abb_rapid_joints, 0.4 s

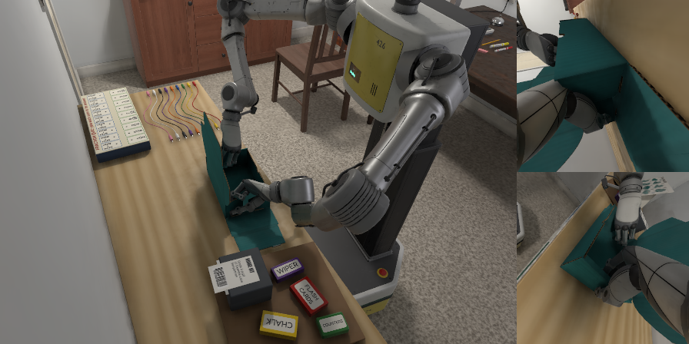R joints 67 58 -109 119 16 -28 29, 526 -134 37, 33 -13 -93, 11 99 -10, 7, tips 17 41 133, 24 63 133, 6 64 133, -11 45 63. L joints 66 43 -124 105 -44 -57 63, 568 80 26, 86 10 -49, -11 99 1, 0, tips 17 -42 133, 26 -57 134, 6 -55 134, -11 -46 60. Torso joints 757. Base. Camera 778 806 911, -27 -67 -69, -94 35 3
T_ROB_R: MoveAbsJ [66.8,57.9,-109.1,119.4,15.6,-27.8,28.6], vmax, fine, tool0;
T_ROB_R: g_MoveTo 6.6;
T_ROB_R: Set_thumb [17.1,40.9,132.6];
T_ROB_R: Set_index [24.2,63.4,132.6];
T_ROB_R: Set_middle [6.4,63.9,132.6];
T_ROB_R: Set_ring [-10.9,44.8,62.7];
T_ROB_L: MoveAbsJ [65.8,42.6,-123.6,104.6,-43.8,-56.6,63.2], vmax, fine, tool0;
T_ROB_L: g_MoveTo 0.0;
T_ROB_L: Set_thumb [17.3,-42.2,133.0];
T_ROB_L: Set_index [25.9,-57.1,134.4];
T_ROB_L: Set_middle [6.0,-54.5,133.5];
T_ROB_L: Set_ring [-10.7,-46.4,59.9];
Set_torso [757.4];
Set_base [0.0,0.0,0.0];

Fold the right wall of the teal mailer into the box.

T_ROB_R: MoveAbsJ [66.7,58.1,-109.0,119.4,15.5,-27.5,28.5], vmax, fine, tool0;
T_ROB_R: g_MoveTo 0.0;
T_ROB_R: Set_thumb [16.4,66.8,122.7];
T_ROB_R: Set_index [24.2,58.4,130.6];
T_ROB_R: Set_middle [6.4,56.9,130.7];
T_ROB_R: Set_ring [-11.0,46.4,59.9];
T_ROB_L: MoveAbsJ [64.3,41.6,-123.6,102.5,-46.5,-58.0,63.6], vmax, fine, tool0;
T_ROB_L: Set_thumb [20.2,-67.9,122.0];
T_ROB_L: Set_index [22.1,-44.8,129.4];
T_ROB_L: Set_middle [5.8,-44.9,127.7];
T_ROB_L: Set_ring [-10.6,-45.6,60.6];
Set_torso [756.3];
